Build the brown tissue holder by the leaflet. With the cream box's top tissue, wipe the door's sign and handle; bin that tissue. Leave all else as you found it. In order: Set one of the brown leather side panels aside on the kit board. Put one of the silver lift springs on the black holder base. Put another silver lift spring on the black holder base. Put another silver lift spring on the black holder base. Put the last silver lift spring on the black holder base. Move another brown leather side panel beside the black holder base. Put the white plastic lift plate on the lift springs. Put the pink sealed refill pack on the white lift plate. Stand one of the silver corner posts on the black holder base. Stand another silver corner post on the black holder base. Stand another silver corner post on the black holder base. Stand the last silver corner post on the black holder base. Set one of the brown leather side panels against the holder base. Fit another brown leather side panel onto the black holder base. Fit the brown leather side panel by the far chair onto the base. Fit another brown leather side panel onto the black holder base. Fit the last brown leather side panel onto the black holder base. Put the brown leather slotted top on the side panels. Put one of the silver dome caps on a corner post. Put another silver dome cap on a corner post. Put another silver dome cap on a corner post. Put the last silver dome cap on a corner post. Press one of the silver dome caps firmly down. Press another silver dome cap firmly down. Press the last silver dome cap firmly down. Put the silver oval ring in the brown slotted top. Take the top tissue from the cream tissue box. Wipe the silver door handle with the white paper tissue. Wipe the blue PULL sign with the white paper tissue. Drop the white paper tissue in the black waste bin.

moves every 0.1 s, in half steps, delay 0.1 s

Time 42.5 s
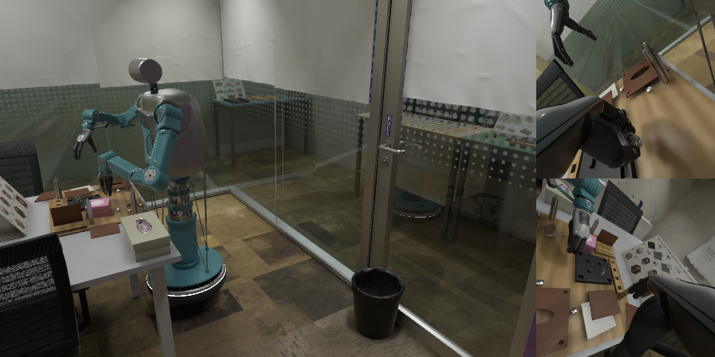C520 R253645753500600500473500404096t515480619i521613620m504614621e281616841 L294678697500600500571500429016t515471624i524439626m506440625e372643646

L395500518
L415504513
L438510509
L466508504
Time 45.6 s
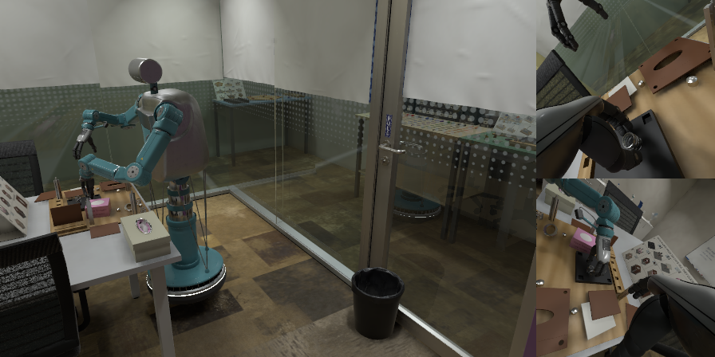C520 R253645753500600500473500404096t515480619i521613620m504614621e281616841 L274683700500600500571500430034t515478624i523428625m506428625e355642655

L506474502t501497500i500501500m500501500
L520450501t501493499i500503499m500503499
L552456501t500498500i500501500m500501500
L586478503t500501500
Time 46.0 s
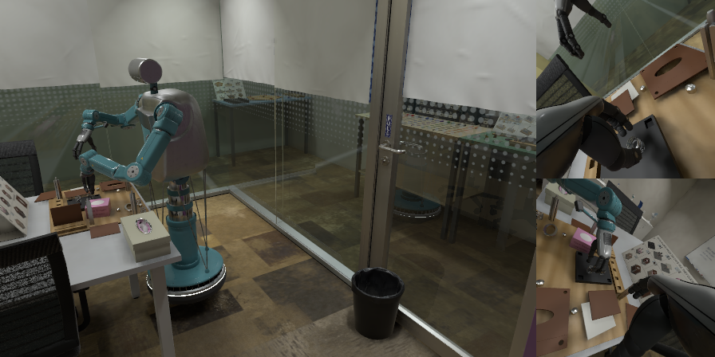C520 R253645753500600499473500404096t515480619i521613620m504614621e281616841 L279675700499600500571500430028t515474624i523430625m506430625e358641652

L604494502
L608502496
L607508482
L604508468
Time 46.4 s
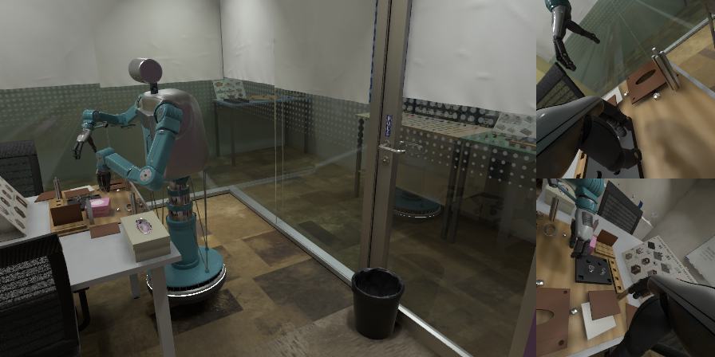C520 R253645753500600499473500404096t515480619i521613620m504614621e281616841 L299675700499600500571500430031t515476624i524430625m506430625e372643647

L600506454
L595506445
L591506439
L589506437
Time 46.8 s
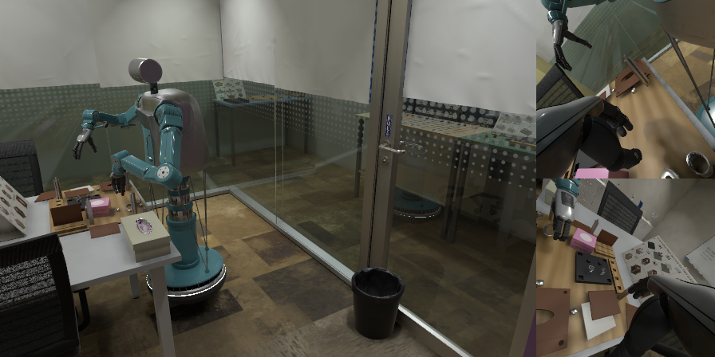C520 R253645753500600499473500404096t515480619i521613620m504614621e281616842 L322676688499600500571500430031t515476624i523430625m506430625e400634635

L589506437
L589506437
L587506439
L583506441
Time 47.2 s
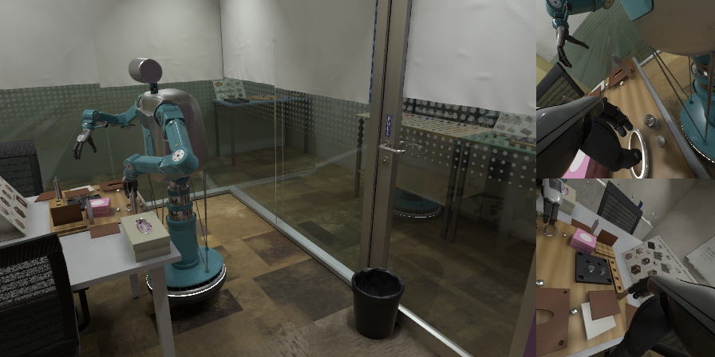C520 R253645753500600499473500404096t515480619i521613620m504614621e281616842 L341677675499600500571500430031t515476624i523430625m506430625e419611625

L567510452
L548514465
L525510481
L510504491
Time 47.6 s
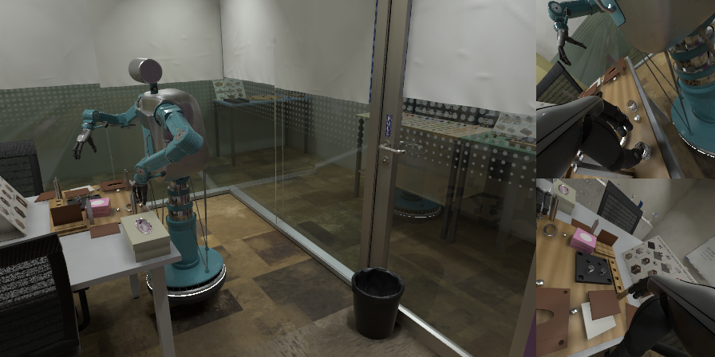C520 R253645753500600500473500404096t515480619i521613620m504614621e281616841 L351679667499600500571500430031t515476624i523430625m506430625e422595622

hold
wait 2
L500502500
L498518500
L498534500
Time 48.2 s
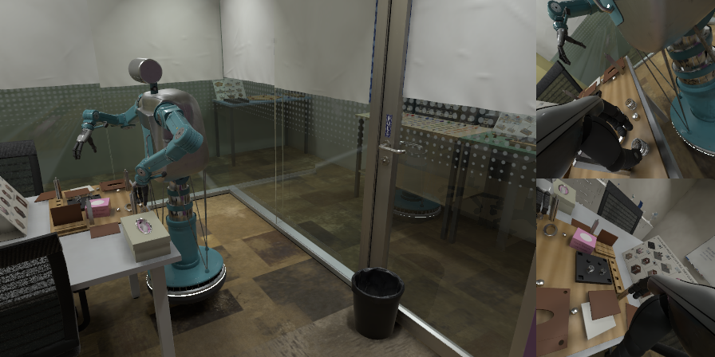C520 R253645753500600500473500404096t515480619i521613620m504614621e281616841 L352679667500600500571500430031t515476624i523430625m506430625e422593622

L500536498
L500528498
L500516500
hold
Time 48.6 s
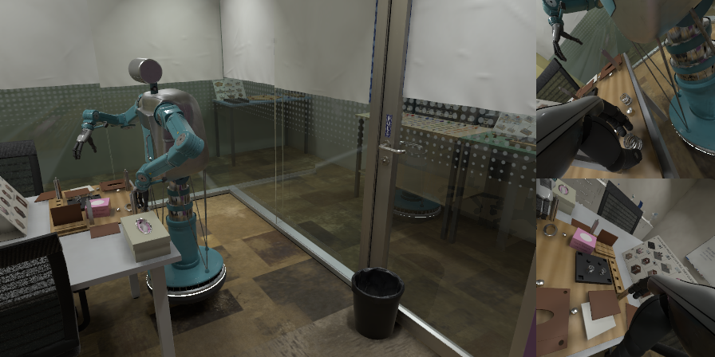C520 R253645753500600500473500404096t515480619i521613620m504614621e281616841 L352686666500600500571500430031t515476624i523430625m506430625e422600623

hold
hold
Lt500496500i500505500m500505500
hold
Lt500496500i500505500
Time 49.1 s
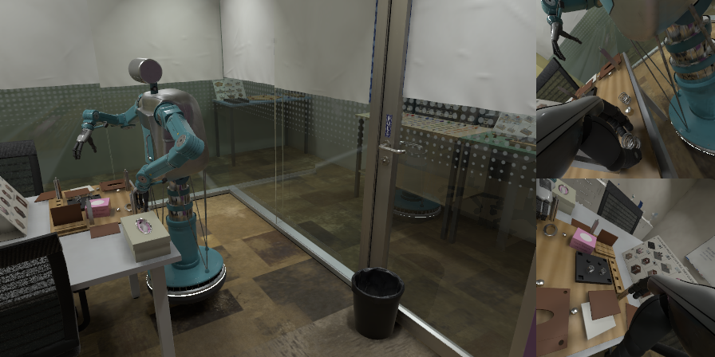C520 R253645753500600500473500404096t515480619i521613620m504614621e281616841 L352687667500600500571500430025t515474624i524433626m506433625e423601624

Lt500496500i500505500m500505500
Li500505500
Lt500496500i500506500m500505500
Lt500499500i500501500m500501500
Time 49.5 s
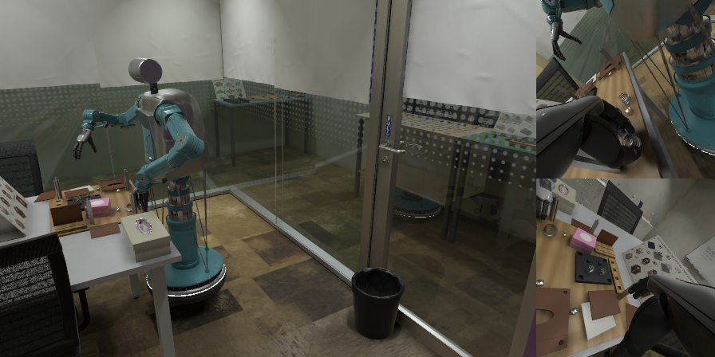C520 R253645753500600500473500404096t515480619i521613620m504614621e281616841 L352687667500600500571500430019t515472625i524438626m506437626e423601624

Lt500494499i500502499m500502499
Lt501489497i499504498m500504498
Lt501486496i499506498m500506497
hold
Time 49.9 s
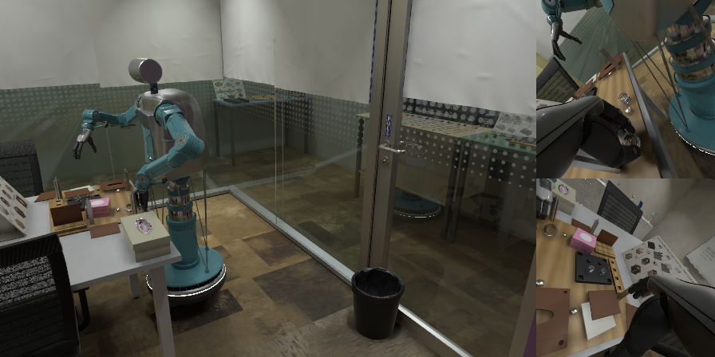C520 R253645753500600500473500404096t515480619i521613620m504614621e281616841 L352687667500600500571500430017t515470624i524438625m506437625e423601624

L498486502i499507498m500507498
L492460504
L475452519500496498500
L450464543500490498500m499507497
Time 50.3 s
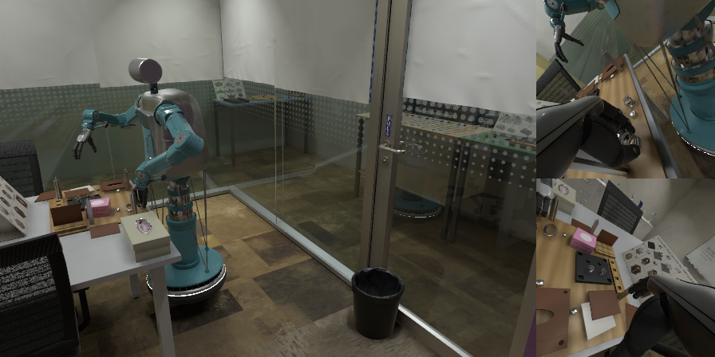C520 R253645753500600500473500404096t515480619i521613620m504614621e281616841 L350682667500600499571500430017t515470624i524439625m507437626e422598623

L431482560500486500500
L422492566500484502500
L420496569500482502500
L420498571500484500500
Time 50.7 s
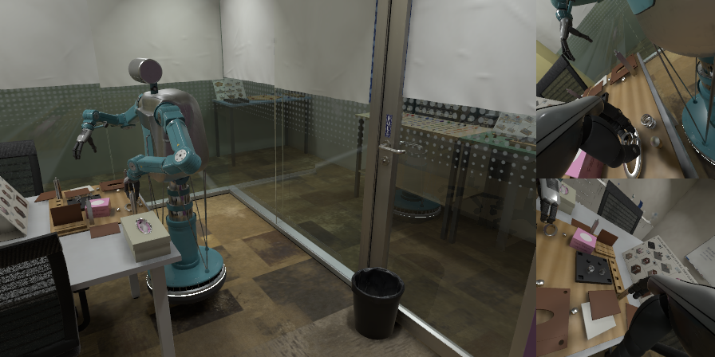C520 R253645753500600500473500404096t515480619i521613620m504614621e281616841 L336678680500600500578500438016t515470624i524439625m506438625e418618628

L417498565500484500500
L413498557500482500500
L408498541500482502500
L401500521500482502500
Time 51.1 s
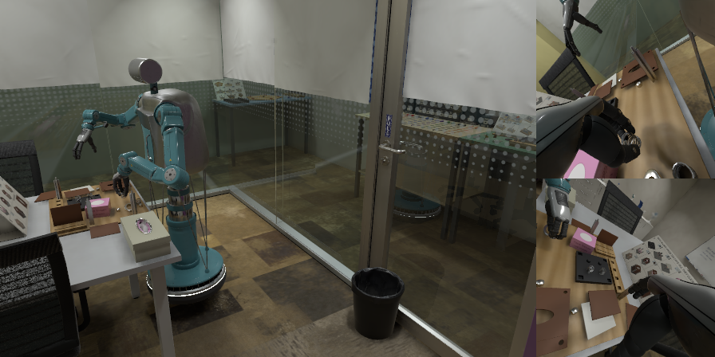C520 R253645753500600500473500404096t515480619i521613620m504614621e281616841 L315678693500600500586499450016t516470624i524439625m506438625e396644645

L398500500500482500500
L399498480500484500500
L402498467500484502500
L402498463500484502500
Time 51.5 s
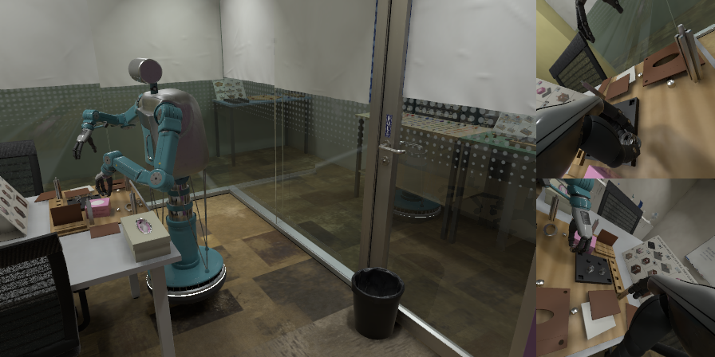C520 R253645753500600500473500404096t515480619i521613620m504614621e281616841 L294678690501600500592499461016t516470624i524439625m506438625e378647650

L404498463500484502500
L406498463500484502500
L418502466500486502500
L437508475498488502500
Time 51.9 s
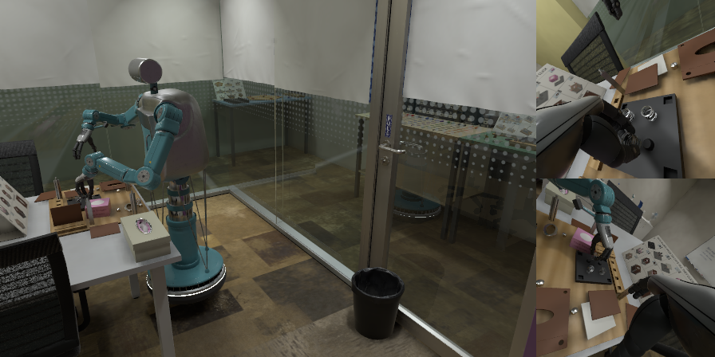C520 R253645753500600500473500404096t515480619i521613620m504614621e281616841 L276678684501600500595499470016t516470624i524439625m506438625e367645653

L461510484
L484506493
hold
hold
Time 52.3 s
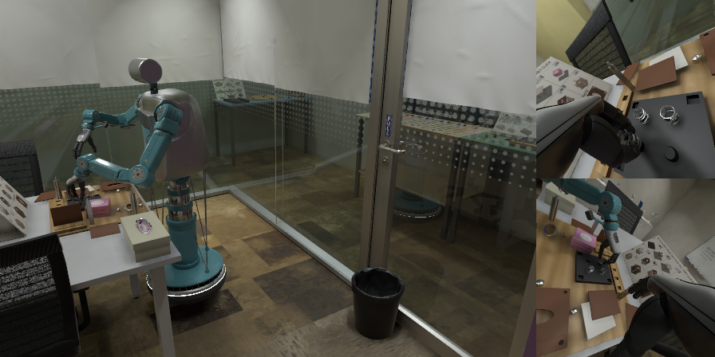C520 R253645753500600500473500404096t515480619i521613620m504614621e281616841 L269679681500600500597500474016t516470624i524439625m506438625e360644655

L502506498
L500514498500498500500
L500518498
L500516500
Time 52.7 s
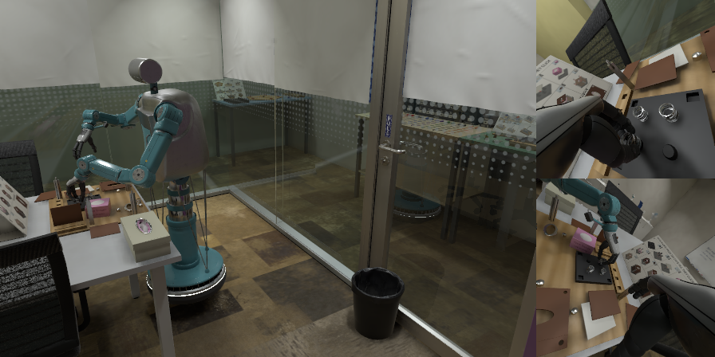C520 R253645753500600500473500404096t515480619i521613620m504614621e281616841 L269681681500600500597500475016t516470624i524439625m506438625e360644655

hold
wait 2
L500500500
Lt500491498i499505499m500505498
Lt500497499i500502499m500502499
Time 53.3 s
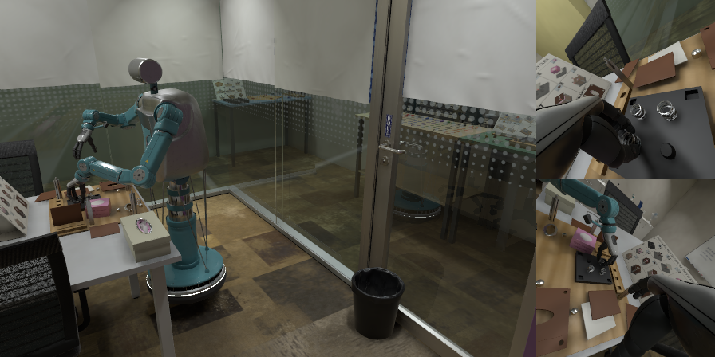C520 R253645753500600500473500404096t515480619i521613620m504614621e281616841 L269683681500600500597500475016t516470624i524439625m506438625e361644655

Lt500501500i500499500m500499500
Lt500501500i500498500m500499500
Lt500501500i500498500m500498500
Lt500502500i500497500m500498500
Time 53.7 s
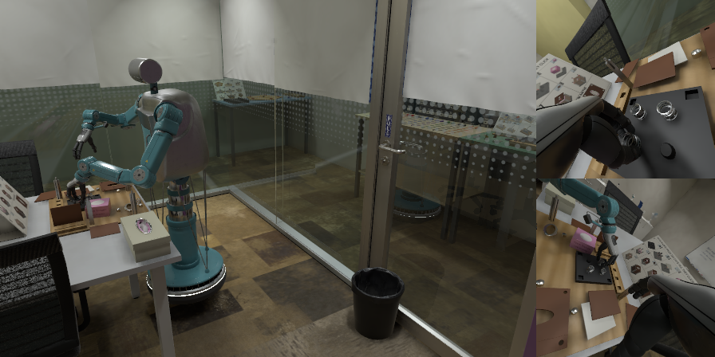C520 R253645753500600500473500404096t515480619i521613620m504614621e281616841 L269683681500600500597500475020t515472624i524437625m506436625e361644655

Lt500506500i500493500m500493500
Lt500507500i500492500m500493500
Lt500504500
hold
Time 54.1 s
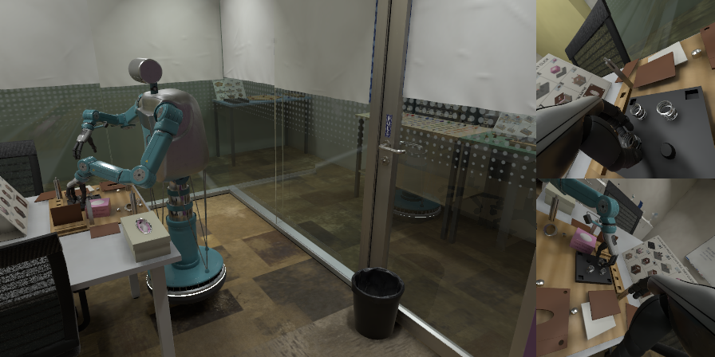C520 R253645753500600500473500404096t515480619i521613620m504614621e281616841 L269683681500600500597500475034t515478624i524429625m506429625e361644655

hold
hold
Lm501500500
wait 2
L504474504502502500500t500497500i499501500m500502500
L515450511502508500500t500493499i499503500m500504499
L540456532500520500500t500499500i500501500m500501500
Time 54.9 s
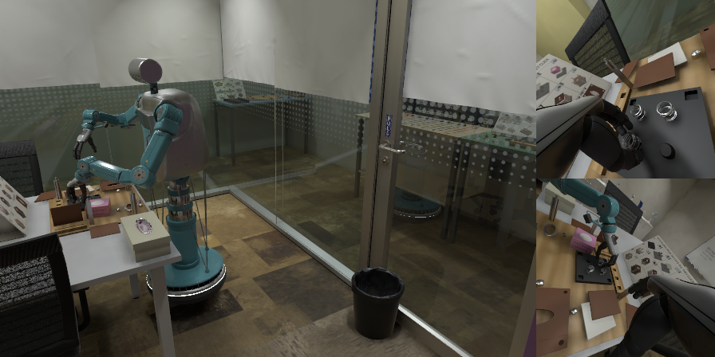C520 R253645753500600500473500404096t515480619i521613620m504614621e281616841 L269681681500600500597500474034t515477624i524429625m507429625e361644655

L565478551500530500500
L583496556500538500500
L593504551500542500500
L600506535500544498500t500501500
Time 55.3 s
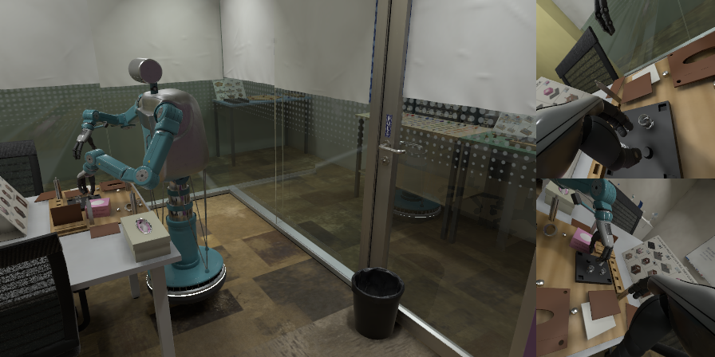C520 R253645753500600499473500404096t515480619i521613620m504614621e281616841 L284675691499600500588501452031t515476624i524430625m507430625e370645650

L603508518500546498500
L606508502500546498500
L608508492502546498500
L608508490502546498500
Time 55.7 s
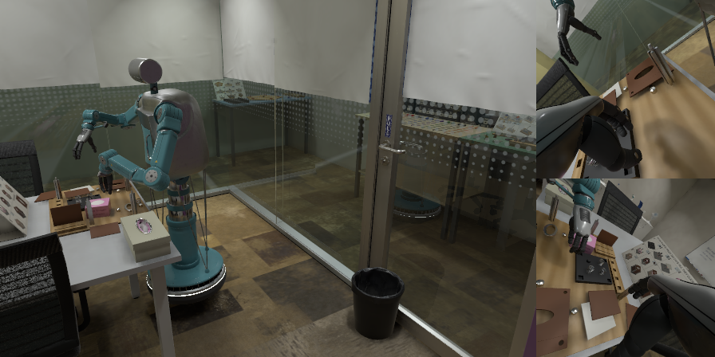C520 R253645753500600499473500404096t515480619i521613620m504614621e281616841 L306676694499600499568500427031t515476624i524430625m507430625e384641641

L608508488500546498500
L606506488500544498500
L600508489500542498500
L580512492502534498500
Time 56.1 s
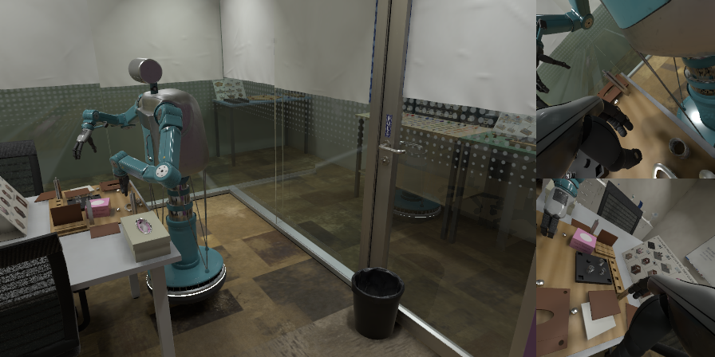C520 R253645753500600499473500404096t515480619i521613620m504614621e281616841 L328677692500600500541500409032t515476624i524430625m507430625e399633633

L558514493502524498500
L530510496500514500500
hold
hold
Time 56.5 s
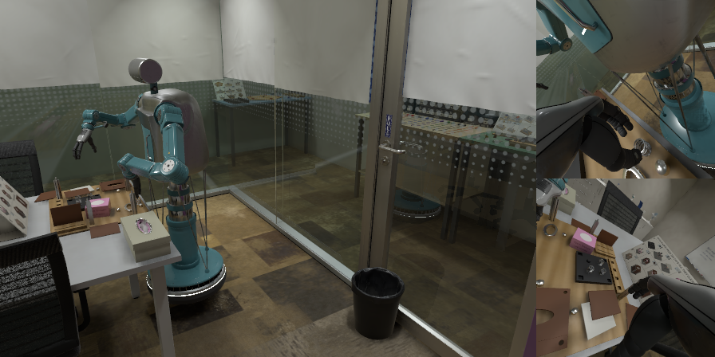C520 R253645753500600500473500404096t515480619i521613620m504614621e281616841 L338679691499600500527500404032t515476624i524430625m507430625e403629631

hold
L500518498500500498500
L502536498
L502538498
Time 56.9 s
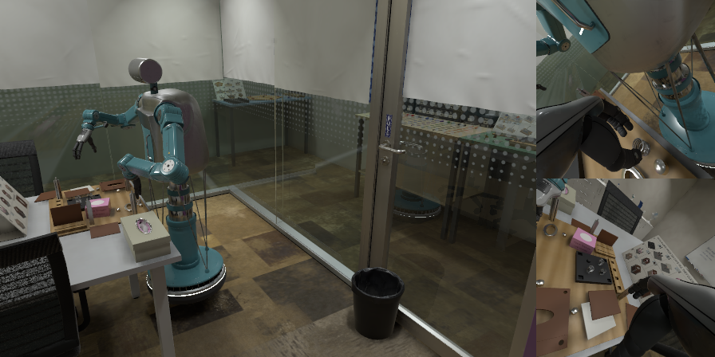C520 R253645753500600500473500404096t515480619i521613620m504614621e281616841 L338681691500600500526500403032t515476624i524430625m507430625e403629631

L500528500
L500516500
L500506500
hold
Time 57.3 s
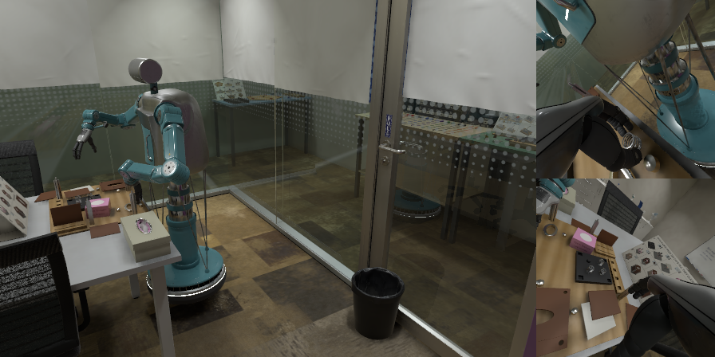C520 R253645753500600500473500404096t515480619i521613620m504614621e281616841 L339687690500600500526500403032t515476624i524430625m507430625e404631633

hold
Lt500496500i500505500m500505500
hold
Lt500496500i500505500m500505500
Lt500496500i500505500m500505500
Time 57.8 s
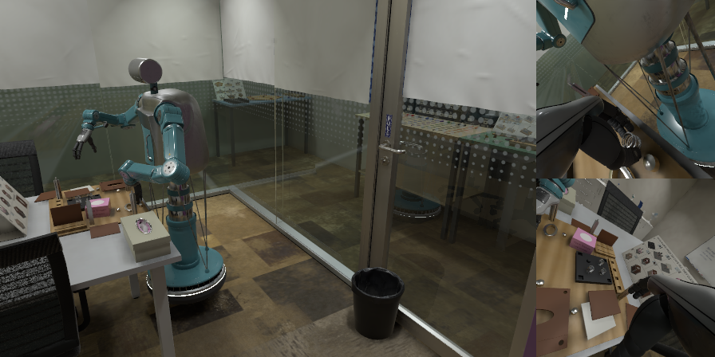C520 R253645753500600500473500404096t515480619i521613620m504614621e281616841 L339687690500600500526500403024t515473624i524434625m507434625e404631633

Lt500496500i500505500m500505500
Lt500496500i500505500m500506500
Lt500501500i500506500m500500499
Li500506500
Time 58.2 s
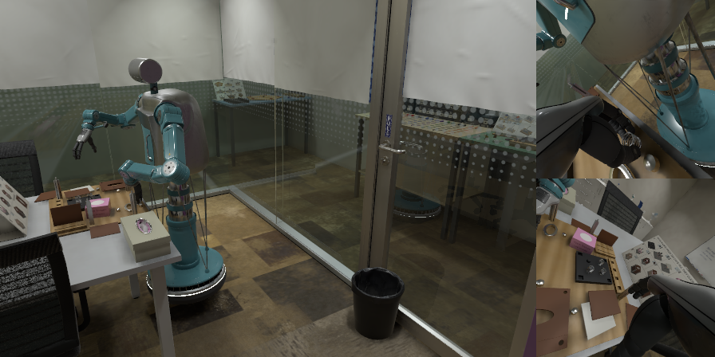C520 R253645753500600500473500404096t515480619i521613620m504614621e281616841 L338687691500600500526500403018t515472625i524439626m507437626e404631633

Lt500495499i499501499m499504498
Lt501488498i499501499m499507499
Lt501489498m500506499
L498486500500498500500t501489497i499503499m500506498
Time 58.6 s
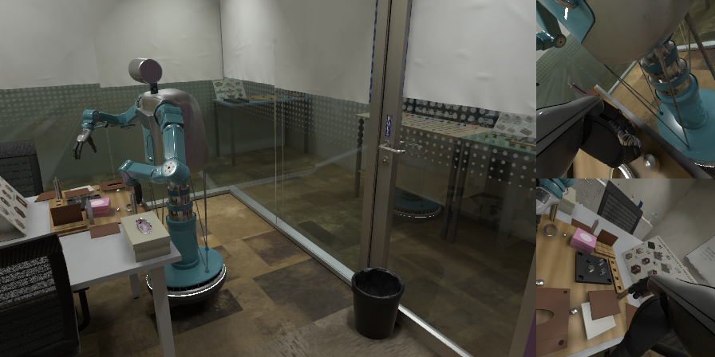C520 R253645753500600500473500404096t515480619i521613620m504614621e281616841 L338687690500600500526500403016t516471625i524441625m506438626e404631633

L492464500500496500500t500490497
L472454500500486500500
L440464495500468500500e473518512
L414478495500456500500
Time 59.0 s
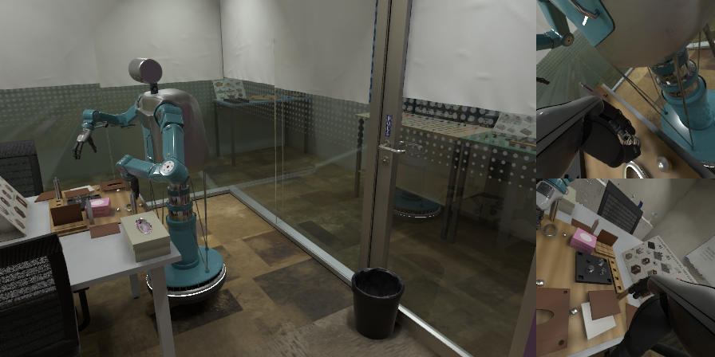C520 R253645753500600500473500404096t515480619i521613620m504614621e281616841 L332679690500600500537500407016t516470624i524441625m506438626e400632633

L404490495500450500500
L400496496500448500500t499489497m500507497
L400500496500446500500t499488497i499504499m500508497
L398500496500446500500t499487496i499505498m499509496
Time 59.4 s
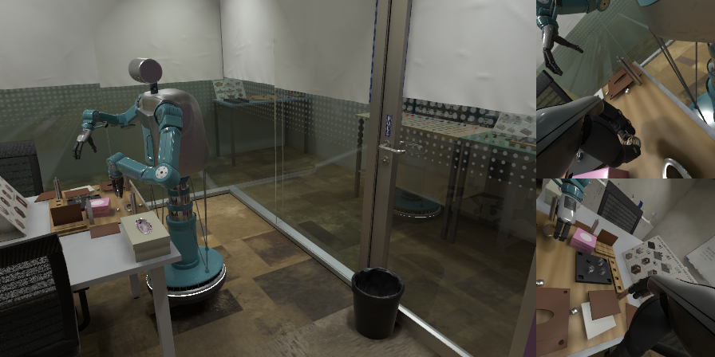C520 R253645753500600500473500404096t515480619i521613620m504614621e281616841 L311678689501600500569499428016t516470624i523441625m507438626e389640639

L398500496498448502500
L399498494498448502500
L403498493498448502500
L418502495498456502500
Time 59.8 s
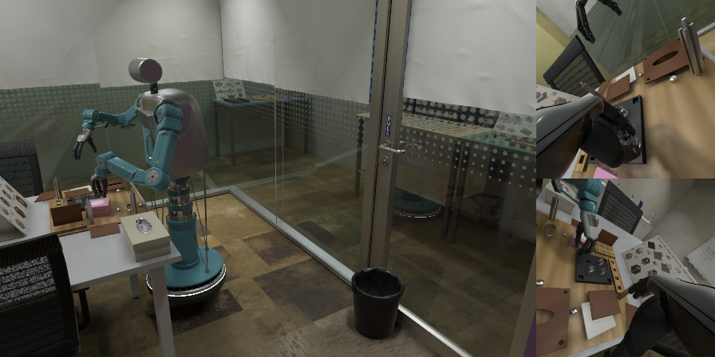C520 R253645753500600500473500404096t515480619i521613620m504614621e281616841 L290678688501600501591499459015t515470624i523441625m506438626e375646649

L436508498498466502500
L460510498500478502500
hold
L498502500t499489497i500503499m500508497
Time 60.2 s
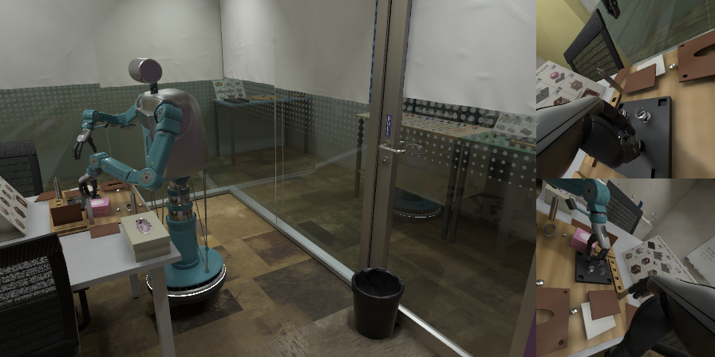C520 R253645753500600500473500404096t515480619i521613620m504614621e281616841 L281679687501600501597500475015t515470624i523441625m506438626e369647655

L500502500498500500500t499491498i500502500m500507498
L500502500m500507497
hold
L502504500
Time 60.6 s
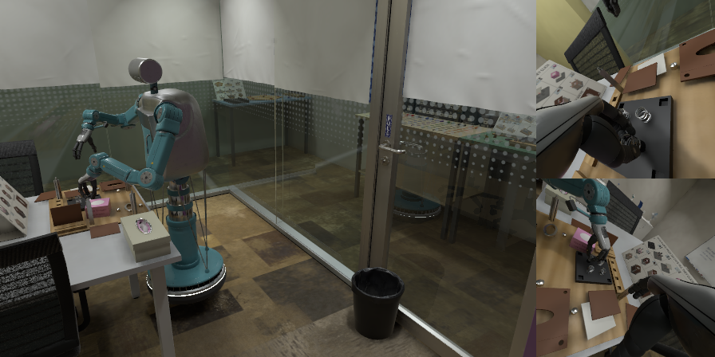C520 R253645753500600500473500404096t515480619i521613620m504614621e281616841 L280679687501600500597499475016t515471624i524441625m506438626e369647655

L500510500500502500500
L500514500
L500516502
L502516502
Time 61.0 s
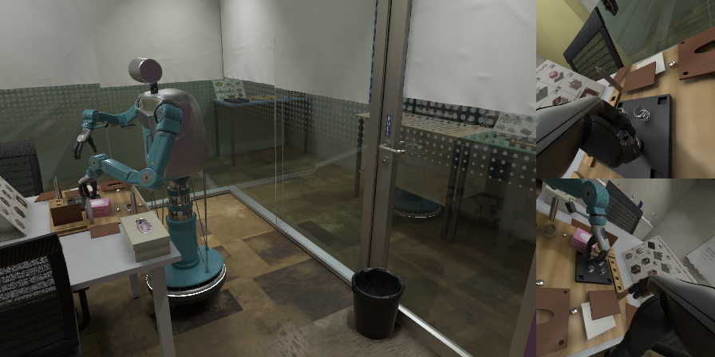C520 R253645753500600500473500404096t515480619i521613620m504614621e281616841 L280681687500600500597500474016t514471624i524442625m506438626e369648655

Lt500489497m500508497
hold
Lt500487497i500502499
hold
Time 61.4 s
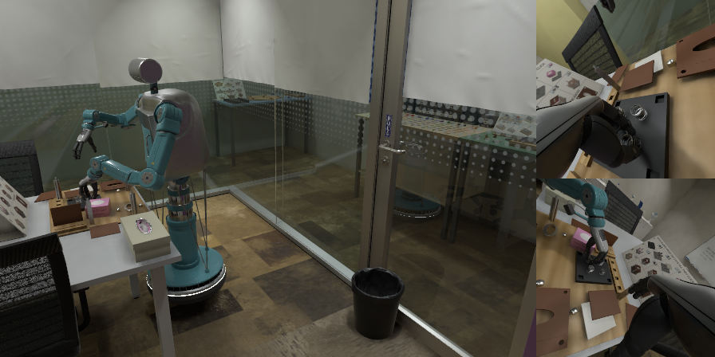C520 R253645753500600500473500404096t515480619i521613620m504614621e281616841 L281683688501600500597499474016t515471624i524442625m506438626e370648656

Lt500494498i500501499m500504498
Lt500501500i499500500m500501500
Li500499500m500499500
Lt500502500i500498500m500498500
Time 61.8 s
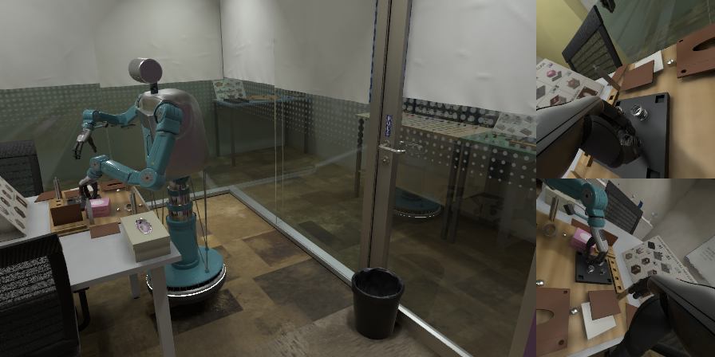C520 R253645753500600500473500404096t515480619i521613620m504614621e281616841 L281683688501600500597500474018t515472625i524441625m506438626e370648656

Lt499502500i500498500m500498500
Lt499503500i500497500m500497500
Lt500507500i500489501m500492500
Lt500505499i500490500
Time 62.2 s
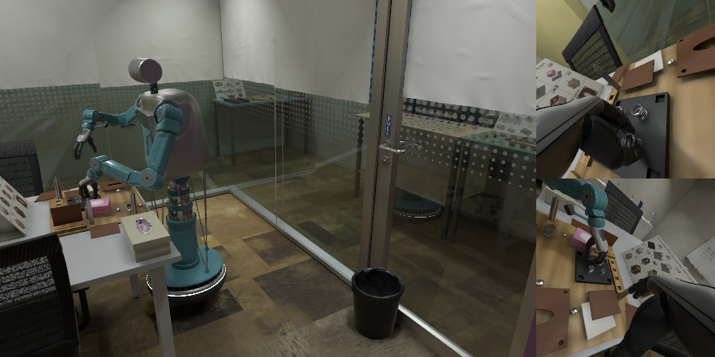C520 R253645753500600500473500404096t515480619i521613620m504614621e281616841 L281683688501600500597499474023t515474625i524438625m507435626e370648656

Lt500502500
hold
hold
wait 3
R495498486500492500500t500506503i501496503m500495503 L507478490
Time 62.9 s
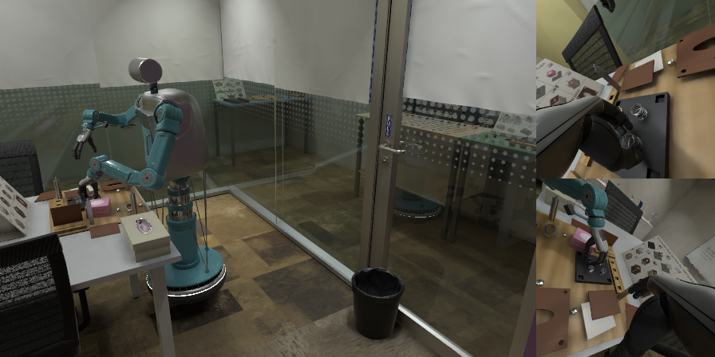C520 R253645753500600500473500404096t515480619i521613620m504614621e281616841 L281683688501600500597499474034t515478625i524429625m507428626e370648656

R488502471500480500500 L517456477
R479526451500468500500t500505503i500495503m500495503 L532444456
R473556439500458500500i500497501m500499500 L545444441
R470570432500452502500t500506501i500494502m500498500 L550444433500502500500
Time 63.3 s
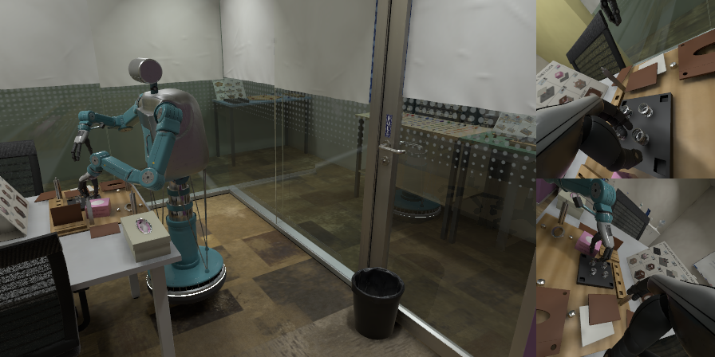C520 R251647747501600500486500401096t515485622i521610622m504609624e278620834 L284675683500600500597500474034t515478625i524429625m507428626e372646651

R470572430500452502500t500502501i500498501m500498501 L552444431
R470572428500452502500t500505502i500498501m500498501 L554444429
R470572428500452502500t500509503i500495502m500497501 L554444429
R470572432500452502500t500499499i500501500m500500501 L554444429
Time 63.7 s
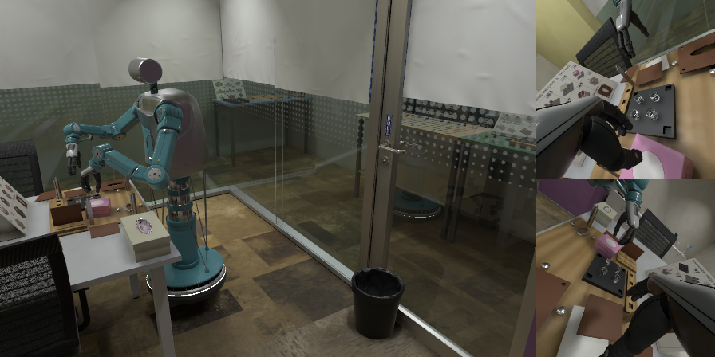C520 R243664731501600500526500403096t515489624i521606624m504607625e271628809 L297662666500600500596500474034t515478625i524429625m507428626e385637637

R470568436500454502500i500502499m500501500 L552444429
R477558449500464502500t500494498i500503499m500501500 L552446431e552454463
R484546465500476502500 L548448433500502498500
R491528484500488502500 L541456446
